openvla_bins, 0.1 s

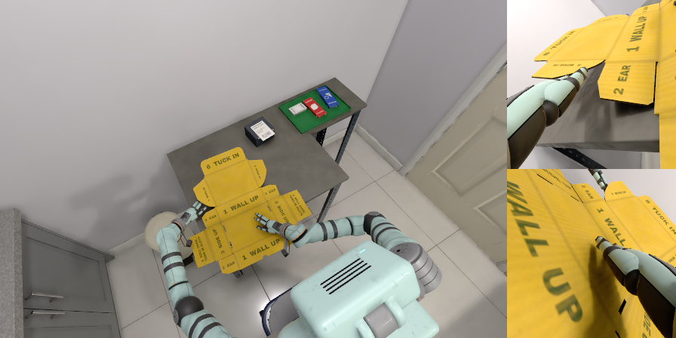R 74 272 1100, -9 40 91, -77 -61 19, 26, tips 47 87 62, 22 121 81, 2 130 84. L -250 207 1122, 23 17 96, -36 93 -8, 23, tips 47 -87 62, 22 -119 82, 4 -127 88. Base. Camera 1852, -7 -52 -85

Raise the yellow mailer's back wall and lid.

128 128 128 128 128 128 33 128 128 128 128 128 128 129 128 128 132 124 119 138 138 135 76 128 128 128 128 128 128 128 128 128 128 128 128
